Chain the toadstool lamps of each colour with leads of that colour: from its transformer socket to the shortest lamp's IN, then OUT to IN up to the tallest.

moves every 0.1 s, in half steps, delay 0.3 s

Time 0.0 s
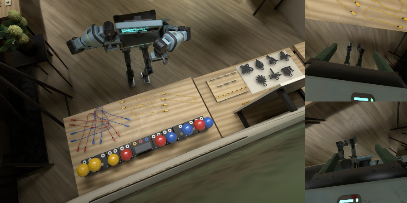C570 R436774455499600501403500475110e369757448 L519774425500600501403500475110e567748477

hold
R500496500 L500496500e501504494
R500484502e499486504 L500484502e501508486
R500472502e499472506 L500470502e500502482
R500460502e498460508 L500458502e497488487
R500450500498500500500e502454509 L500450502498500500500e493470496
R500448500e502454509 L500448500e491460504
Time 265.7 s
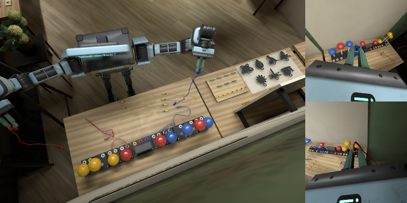C570 R343709287554554436423500436013e307743365 L571707370486554417401500517013e571748448

hold
hold
hold
hold
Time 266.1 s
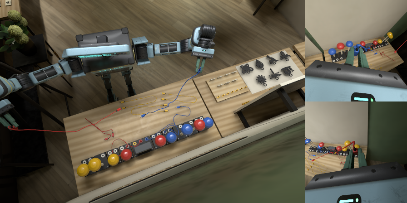C570 R343709287554554436424500436013e307743365 L571707370486554417401500517013e571748448

hold
hold
hold
hold
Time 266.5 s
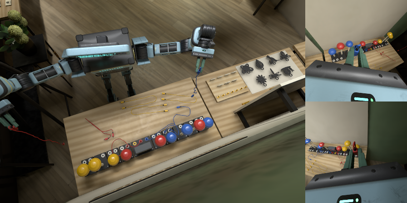C570 R343709287554554436424500436013e307743365 L571707370486554417401500517013e571748448

hold
hold
hold
hold
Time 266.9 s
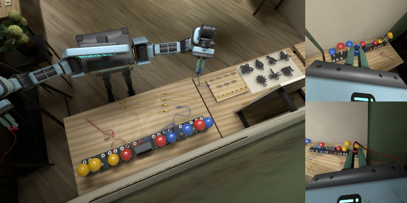C570 R343709287554554436423500436013e307743365 L571707370486554417401500517013e571748448

hold
hold
hold
hold
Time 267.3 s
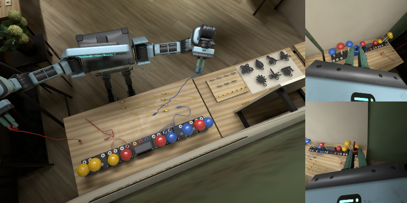C570 R343709287554554436423500436013e307743365 L571707370486554417401500517013e571748448

hold
hold
hold
hold
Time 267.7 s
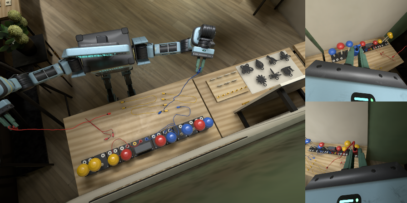C570 R343709287554554436424500436013e307743365 L571707370486554417401500517013e571748448

hold
hold
hold
hold
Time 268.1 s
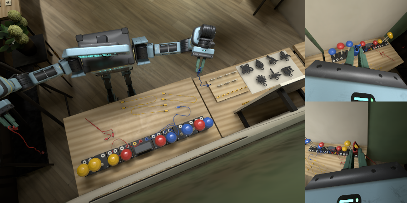C570 R343709287554554436423500436013e307743365 L571707370486554417401500517013e571748448

hold
hold
hold
hold
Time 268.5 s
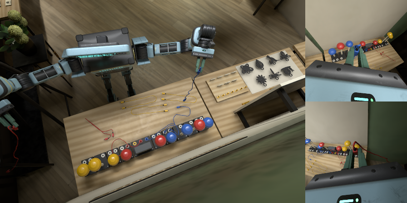C570 R343709287554554436423500436013e307743365 L571707370486554417401500517013e571748448

hold
hold
hold
hold
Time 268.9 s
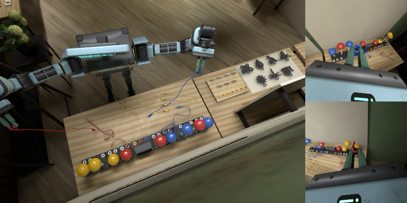C570 R343709287554554436424500436013e307743365 L571707370486554417401500517013e571748448

hold
hold
hold
hold
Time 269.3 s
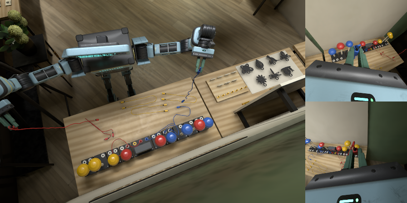C570 R343709287554554436424500436013e307743365 L571707370486554417401500517013e571748448

hold
hold
hold
hold
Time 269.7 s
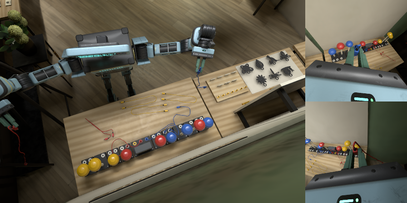C570 R343709287554554436423500436013e307743365 L571707370486554417401500517013e571748448

hold
hold
hold
hold
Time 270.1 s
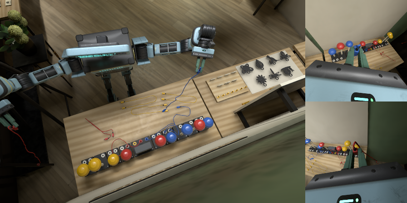C570 R343709287554554436423500436013e307743365 L571707370486554417401500517013e571748448

hold
hold
hold
hold
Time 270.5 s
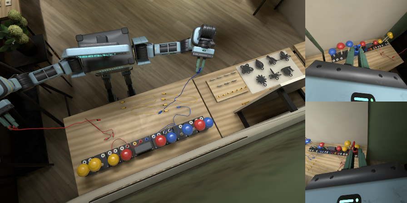C570 R343709287554554436424500436013e307743365 L571707370486554417401500517013e571748448

hold
hold
hold
hold
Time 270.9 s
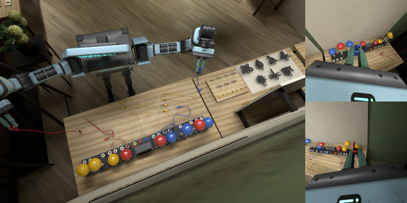C570 R343709287554554436424500436013e307743365 L571707370486554417401500517013e571748448

hold
hold
hold
hold
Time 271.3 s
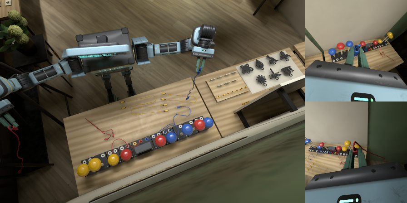C570 R343709287554554436423500436013e307743365 L571707370486554417401500517013e571748448

hold
hold
hold
hold
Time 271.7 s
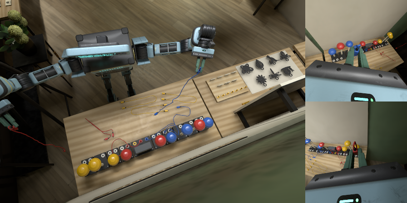C570 R343709287554554436423500436013e307743365 L571707370486554417401500517013e571748448

hold
hold
hold
hold
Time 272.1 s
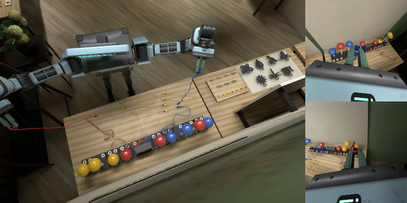C570 R343709287554554436424500436013e307743365 L571707370486554417401500517013e571748448

hold
hold
hold
hold
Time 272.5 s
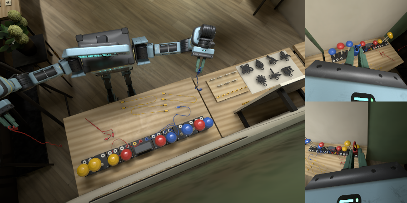C570 R343709287554554436423500436013e307743365 L571707370486554417401500517013e571748448

hold
hold
hold
hold
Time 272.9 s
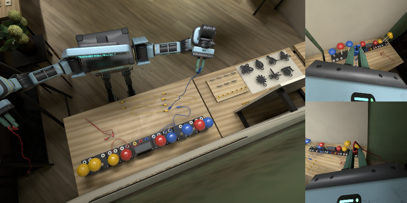C570 R343709287554554436423500436013e307743365 L571707370486554417401500517013e571748448

hold
hold
hold
hold
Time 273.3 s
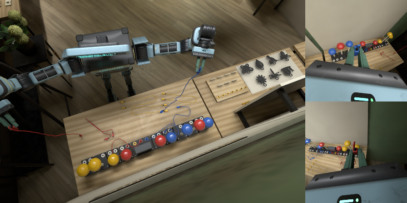C570 R343709287554554436424500436013e307743365 L571707370486554417401500517013e571748448

hold
hold
hold
hold
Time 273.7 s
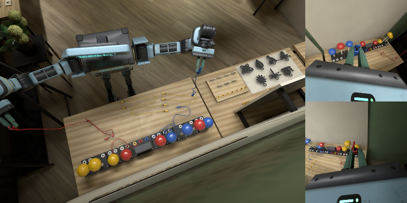C570 R343709287554554436424500436013e307743365 L571707370486554417401500517013e571748448

hold
hold
hold
hold
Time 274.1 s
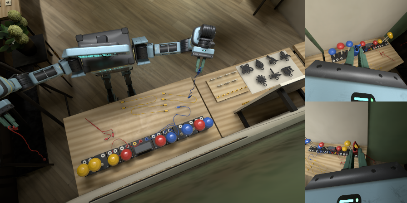C570 R343709287554554436423500436013e307743365 L571707370486554417401500517013e571748448

hold
hold
hold
hold
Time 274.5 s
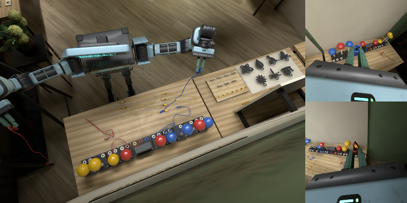C570 R343709287554554436423500436013e307743365 L571707370486554417401500517013e571748448

hold
hold
hold
hold
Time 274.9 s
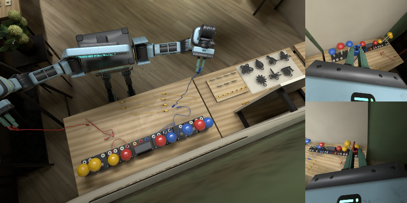C570 R343709287554554436424500436013e307743365 L571707370486554417401500517013e571748448

hold
hold
hold
hold
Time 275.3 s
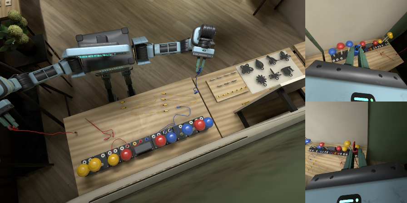C570 R343709287554554436424500436013e307743365 L571707370486554417401500517013e571748448

hold
R507500504503490503500
R517498508505480505500
R526498510506470508500
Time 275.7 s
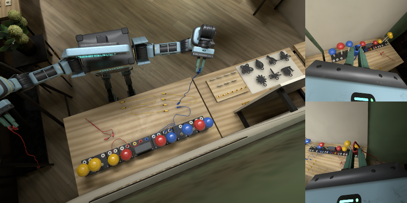C570 R343709287554554436423500436013e307743365 L571707370486554417401500517013e571748448

R532498514510462511500
R540496520509458513500
R550496524509458514500
R555496528507460514500
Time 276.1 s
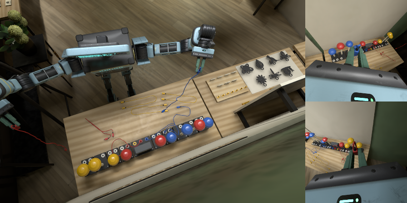C570 R347708289560559446433500425013e311740362 L571707370486554417401500517013e571748448

R564496532507460514500e551462485
R574494534505466512500e539474493
R581492538502476509500e523490491
R586492543501488504500e508504492
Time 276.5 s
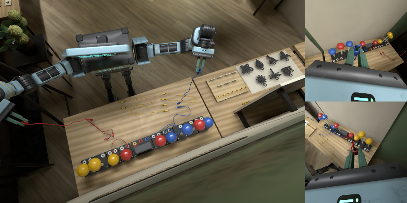C570 R357708294567568471460500408013e323732357 L571707370486554417401500517013e571748448

R596494546e504510491
R606492548e508506492
R614490554
R616490555
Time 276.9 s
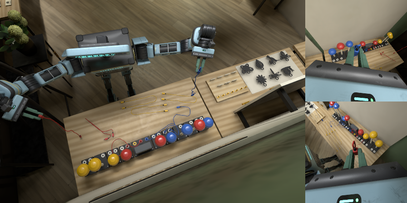C570 R375706303566573485479500402013e328729355 L571707370486554417401500517013e571748447

R614490554
R607490550e539480493
R600492547e540476495
R589492542e542478496
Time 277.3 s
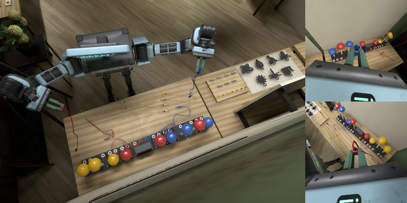C570 R399704314566573485478500402013e332729353 L571707370486554417401500517013e571748447

R583494539e544480496
R574494534e542482498
R566492532e539482499
R557494528e534484502
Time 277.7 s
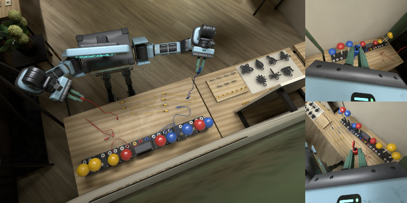C570 R422703325566573485478500402013e342724351 L571707370486554417401500517013e571748447

R550498524e531486501
R542504520e523492499
R535512517
R524522510
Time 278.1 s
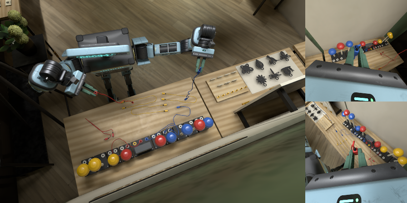C570 R437701333567573485478500402013e351720351 L571707370486554417401500517013e571748447

R517528506
R507526504
R502522500
R500520500
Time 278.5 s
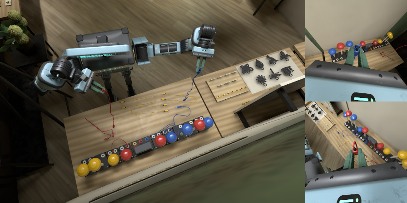C570 R445704336567573485478500402013e354719351 L571707370486554417401500517013e571748448

R500518500
R500514500
R500512500
R500514500
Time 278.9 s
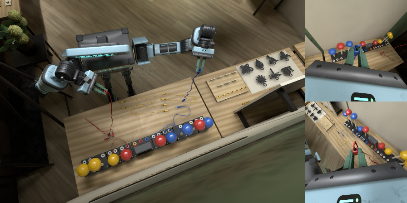C570 R446709337567573485478500402013e353723349 L571707370486554417401500517013e571748447

R500514500
R500514500
R498512500
hold
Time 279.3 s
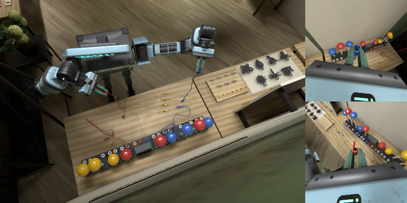C570 R446712337567573485478500402013e352724348 L571707370486554417401500517013e571748447

R500502500
hold
hold
hold
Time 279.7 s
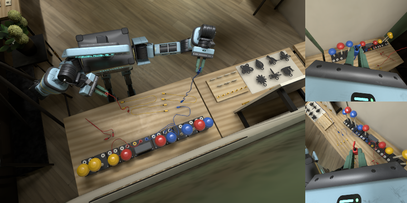C570 R446715337567573485478500402013e351726347 L571707370486554417401500517013e571748447

hold
R500506500
R500512500
R500514500
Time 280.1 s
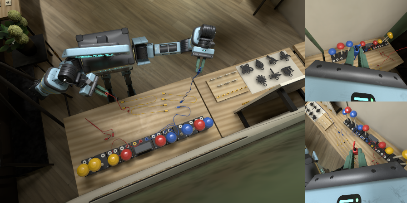C570 R446715337567573485478500402013e351726347 L571707370486554417401500517013e571748447

R500514500
R500516500
R500522500e490506500
R500538500e482514498
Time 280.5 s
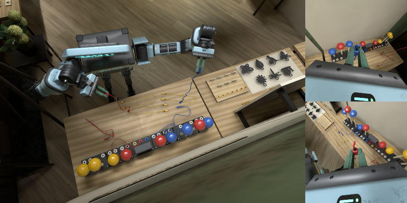C570 R446717337567573485478500402013e350727347 L571707370486554417401500517013e571748447

R502558499498504500500
R511586490493512502500
R519608482491522504500
R528618476486532505500
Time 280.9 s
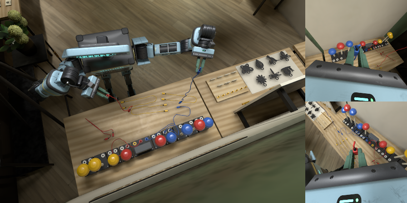C570 R446723337567573485478500402013e347730346 L571707370486554417401500517013e571748447

R533622473482540506500e521508491
R534622471480542507500e542500489
R534624471480542507500
R534626471482542508500
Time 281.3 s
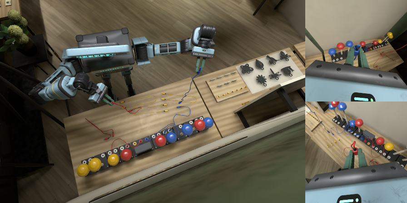C570 R450745333561573469463492407013e346736343 L571707370486554417401500517013e571748447

R533626473483540510500
R531622475485538511500e602532486
R529624474486538509500e605544490
R525626471486536509500e604556496 Le500500500
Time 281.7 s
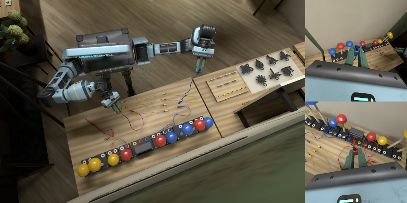C570 R457773327543569442437477426013e359739340 L571707370486554417401500517013e571748447

R523622466487532509500e594564502 L500500500
R510616449490528508500e565572501
R497604427493524502500e533566500
R481580407502514492500e485550492
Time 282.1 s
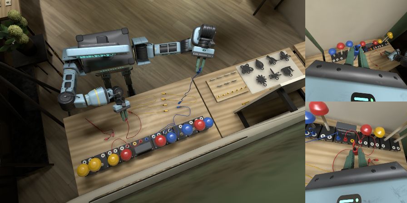C570 R464801322519564426422464449013e381749338 L571707370486554417401500517013e571748447

R471556398509506481500e448538485
R467540406512502474500e432532484
R473532424513500472500e435530488
R477526435511500472500e442528492
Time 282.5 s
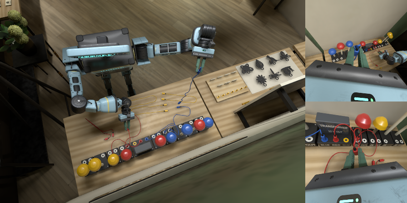C570 R464823307505561421415461465013e389762337 L571707370486554417401500517013e571748447

R479526441509500471500e448528496
R481526450508500475500
R486516455505500481500
R489516469505500487500
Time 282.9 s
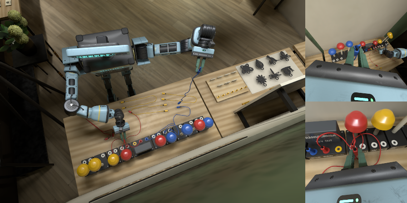C570 R459831289517565426409482464013e376769335 L571707370486554417401500517013e571748447

R493510480502500492500
R497506489501500496500
R498502493500500498500
hold
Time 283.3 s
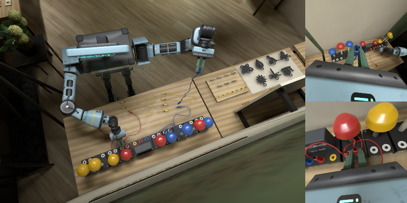C570 R455836280526566430407498463013e369774335 L571707370486554417401500517013e571748447

hold
hold
hold
hold
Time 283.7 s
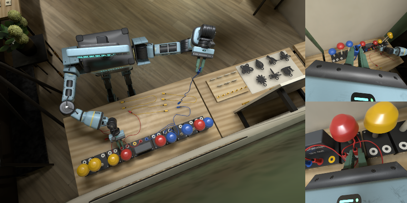C570 R455836278528566430407500463013e368775335 L571707370486554417401500517013e571748447

R502482507500500502500
R505460514499500504500
R507428522499500506500e500448498
R510400533498500510500e506428499
R514382543497500514500e512422503
R517378549496500516500e521422507
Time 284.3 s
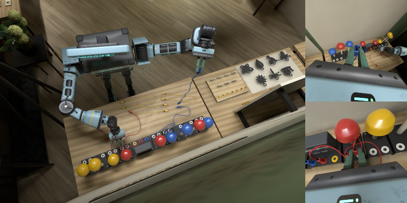C570 R455831280527566430407498463013e368773335 L571707370486554417401500517013e571748447

R520378554496500517500e526418512
R521380559494500517500e535420517 Le500500502
R523388567491500520500e542424522
R525398574490500522500e555424530
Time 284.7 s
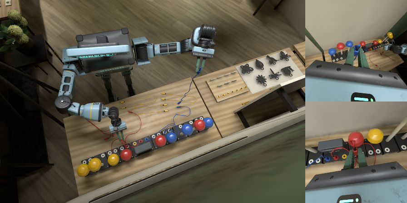C570 R458804290520566428408488463013e370757335 L571707370486554417401500517013e571748447

R529432583488500524500
R529480583486500525500
R522546561487500520500
R511604531491500510500e544542496
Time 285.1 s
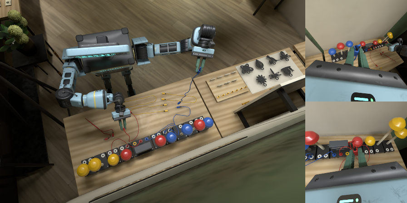C570 R464781305510563423411471464013e379739340 L571707370486554417401500517013e571747448

R502632507e533560490
R497634489e518568484
R488624466500498498500e500572482
R482614446503498495500e480570479
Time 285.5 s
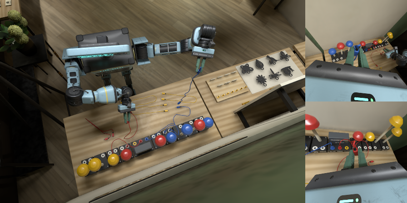C570 R467795317503557418416457467013e392740343 L571707370486554417401500517013e571748448

R474592422507500487500e456560477
R469558408511500478500e437538479
R471538417512500474500e434530482
R473532432511500472500e435528486
